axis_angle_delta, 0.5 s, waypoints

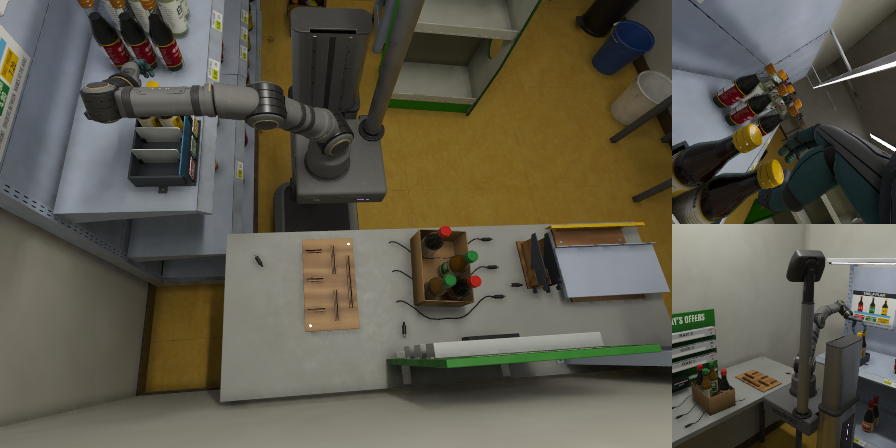R -9 -460 338, -34 21 -92, -94 -10 33, 47, tips 13 9 104, 18 69 105, 4 69 106. Base. Camera 650 -109 1098, -34 11 -93, 7 99 9

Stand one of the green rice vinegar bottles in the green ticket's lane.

position: 9.6 3.6 2.3; rotation: -0.02 0.01 1.00 19.3; gripper: 4.8; thumb: 0.0 0.0 0.0; index: 0.0 0.0 0.0; middle: 0.0 0.0 0.0
base: 0.0 0.0 0.0
